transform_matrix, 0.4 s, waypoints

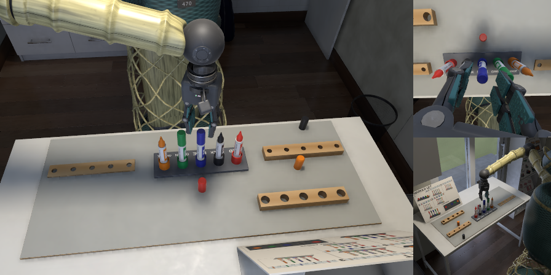R 648 -93 193, 0 1 -100, -50 -86 0, 43. Camera 1170 -268 781, -61 22 -76, 32 95 2
matrix: 0.863 -0.505 0.000 0.648 -0.505 -0.863 0.006 -0.093 -0.003 -0.005 -1.000 0.193; gripper: 0.043

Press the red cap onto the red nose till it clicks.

matrix: 0.675 -0.738 -0.007 0.675 -0.738 -0.675 0.003 -0.103 -0.007 0.003 -1.000 0.199
